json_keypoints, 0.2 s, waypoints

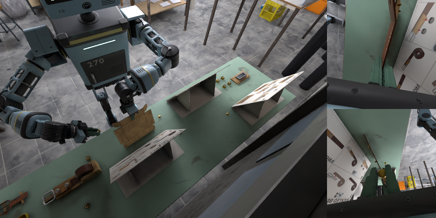R 453 -202 1015, -2 65 -76, -99 -13 -9, 17. L 443 2 985, 14 1 -99, 98 12 14, 2. Base. Camera 932 -102 1795, -46 30 -83, 50 86 3
{"right": {"points": [454.6, -280.1, 1106.2, 470.6, -199.9, 1016.6, 434.5, -204.7, 1013.2]}, "left": {"points": [426.9, 0.7, 1104.1, 453.9, 3.2, 986.7, 432.3, 0.6, 983.7]}, "base": [0.0, 0.0, 0.000]}

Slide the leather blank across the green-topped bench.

{"right": {"points": [455.0, -280.3, 1105.6, 462.8, -201.1, 1015.2, 442.9, -203.8, 1013.4]}, "left": {"points": [391.5, -2.8, 1074.1, 417.4, -0.2, 956.5, 397.7, -2.6, 953.9]}}
